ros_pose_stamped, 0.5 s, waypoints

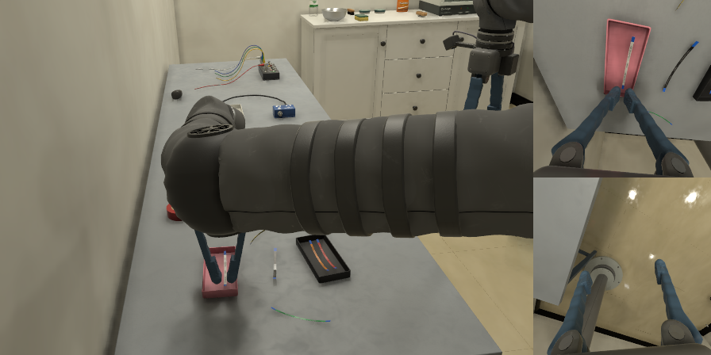R 584 -168 984, 0 0 -100, 33 -95 0, 124. L 559 410 836, -19 7 -98, -37 -93 0, 8. Camera -91 629 1353, 81 -38 -44, -44 -90 -3
right_pose: {position: {x: 0.5837, y: -0.1678, z: 0.9840}, orientation: {x: -0.986, y: -0.165, z: 0.000, w: 0.000}}
right_gripper: {position: 0.1240}
left_pose: {position: {x: 0.5590, y: 0.4100, z: 0.8363}, orientation: {x: -0.977, y: 0.187, z: 0.100, w: 0.019}}
left_gripper: {position: 0.0080}

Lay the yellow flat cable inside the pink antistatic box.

right_pose: {position: {x: 0.5835, y: -0.1677, z: 0.9841}, orientation: {x: -0.986, y: -0.166, z: 0.000, w: 0.000}}
left_pose: {position: {x: 0.6133, y: 0.3616, z: 0.8463}, orientation: {x: -0.872, y: 0.488, z: 0.043, w: -0.004}}
left_gripper: {position: 0.0135}
